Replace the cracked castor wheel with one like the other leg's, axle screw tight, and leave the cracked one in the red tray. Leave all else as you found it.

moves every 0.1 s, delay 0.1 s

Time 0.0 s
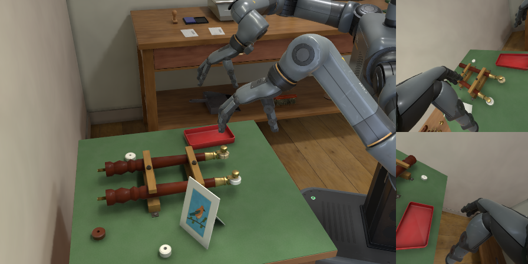C534 R523641536501600500402501522096t517487622i529606624m506607625r482607621e588594611 L535619439500600500597500478096t517513622i529394623m506393625r482393621e621629402

hold
B501500504
B505500515
B510500530
R499501499 L499501499 B514501545
R499501498 L500501498 B517501556
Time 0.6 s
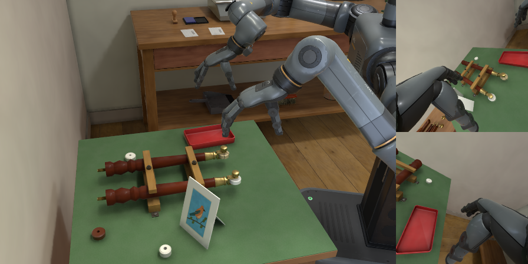C534 R519641529501600500401501516096t517487622i529606624m506607625r482607621e582594608 L537619432500600500599500483096t517513622i529394623m506393625r482393621e624629401

R500500498 L501500498 B520501564
B523501569
R500500500 L500500500 B524502573
B523502573
B522502570
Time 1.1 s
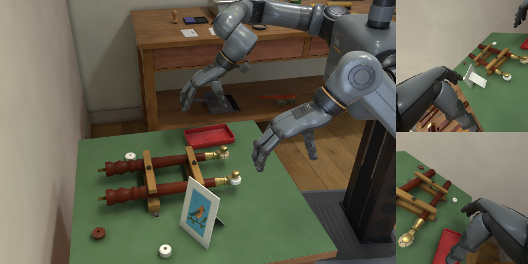C534 R510641493501600500400501491096t517487622i529606624m506607625r482607621e552594587 L553619404500600500600500509096t517513622i529394623m506393625r482393621e643629397

B520501561
B518501553
B514501543
B510501531
L500499501 B505500516
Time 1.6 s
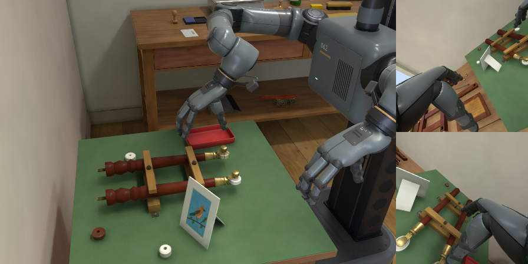C534 R510641463501600500405501470096t517487622i529606623m506607625r482607621e530594562 L570619385500600500596500529096t517513622i529394623m506393625r482393621e661629397

R500499502 L499499502
hold
hold
hold
hold
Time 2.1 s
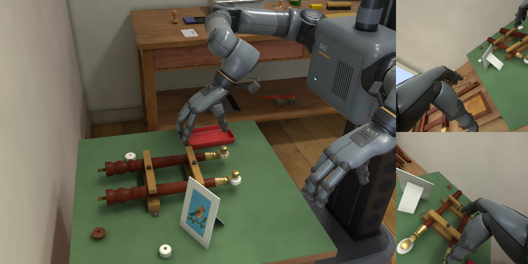C534 R510641461501600500405501469096t517487622i529606623m506607625r482607621e527594559 L571619384500600500595500531096t517513622i529394623m506393625r482393621e663629397

hold
hold
hold
Rr501492501
Rr503463497
Rr505438472
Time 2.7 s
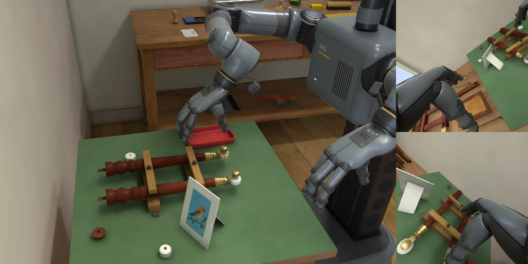C534 R510641461501600500405501469096t517487622i529606623m506607625r482605621e527594559 L571619384500600500595500531096t517513622i529394623m506393625r482393621e663629397

Rr504447451
Rr502473455
Rr500494476
hold
Rr500500495
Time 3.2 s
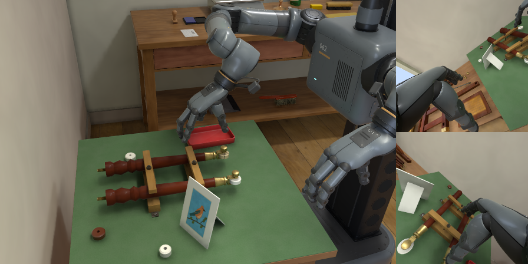C534 R510641461501600500405501469096t517487622i529606624m506607625r487540572e527594559 L571619384500600500595500531096t517513622i529394623m506393625r482393621e663629397

Rr500501496
Lr501508501
R500500501 Lr503537497
Lr505562472
Lr504554453
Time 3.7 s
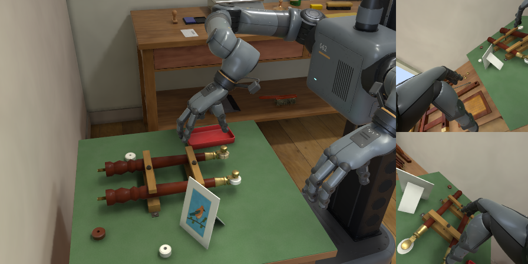C534 R510641461501600500405501469096t517487622i529606624m506607625r487541567e527594559 L571619384500600500595500531096t517513622i529394623m506393625r484419621e663629397

Lr501527452
hold
Lr500500490
Lr500500497
R500500503t500505502i499495501m500494500 L498501503500501500500t500495502i499505501m500506500
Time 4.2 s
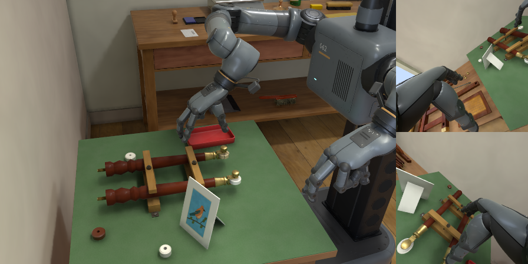C534 R510641461501600500405501469096t517487622i529606624m506607625r487541567e527594559 L571619384500600500595500531096t517513622i529394623m506393625r487460568e663629397

R500500507t500511502i499489501m500489500 L496502507500503500500t500489502i499511501m500511500r500500499
R499500516500499500500t500511502i499489501m500488500 L492505516500506500500t500489502i499511501m500512500
R497500527t500510500i499488500m500488500 L487509526500510500500t500490500i499512500m500512500
R496500538500499500500t500510500i499490500m500489500 L483511534500514500500t500490500i499511500m500512500
R496501546500499500500t500509500i500496500m500495500 L479513541500517500500t500490500i499511500m500512500
